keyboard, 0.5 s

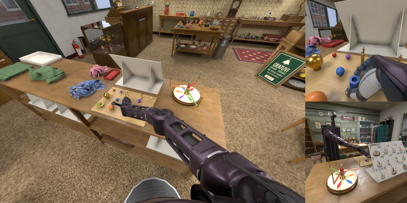R -234 566 513, -62 71 32, 33 -14 93, 21, tips 13 16 104, 13 63 105, 5 37 62, -8 34 56, -18 33 51. Base. Head -10 47. Camera 591, 0 73 68, 100 0 0

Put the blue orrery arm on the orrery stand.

> f1 w1 x6 thumb -1 4 1 index -1 -4 1
